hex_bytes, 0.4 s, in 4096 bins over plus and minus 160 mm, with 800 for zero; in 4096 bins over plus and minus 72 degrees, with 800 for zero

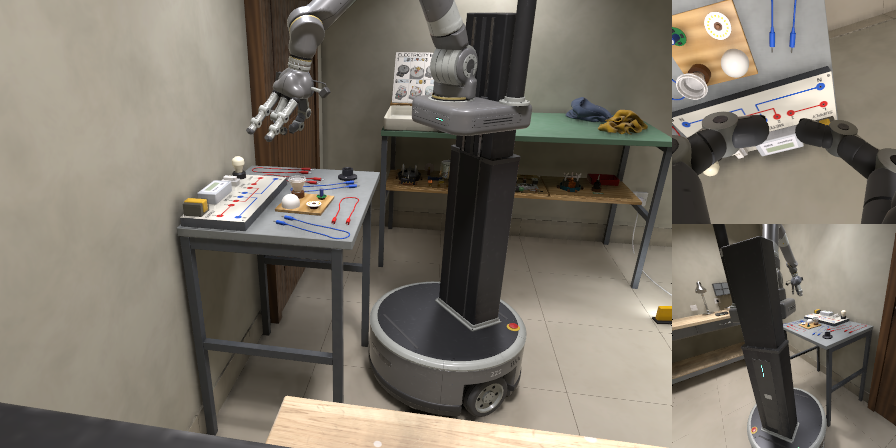R -138 328 1419, -22 98 3, -51 -9 -86, 21, tips 0 -24 158, 30 125 157, 0 20 160, -30 125 157. Base. Camera 1396, 0 39 92, 100 1 0

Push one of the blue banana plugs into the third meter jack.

8677D99E2800800800EC08008227F28007F18168007CD7E88007F1816800800800
